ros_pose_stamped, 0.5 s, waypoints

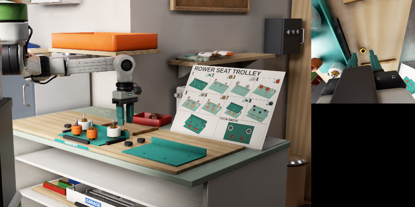R 734 -360 58, 0 0 -100, 67 -74 0, 38. Base. Camera -1092 -309 449, 98 -9 -17, -9 -100 0
pose: {position: {x: 0.7343, y: -0.3598, z: 0.0580}, orientation: {x: -0.933, y: -0.361, z: 0.002, w: 0.001}}
gripper: {position: 0.0379}
base: {forward: 0.0000, left: 0.0000, turn_left: 0.000}

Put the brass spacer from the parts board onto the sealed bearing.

pose: {position: {x: 0.7351, y: -0.3608, z: 0.0272}, orientation: {x: -0.933, y: -0.361, z: 0.002, w: 0.000}}
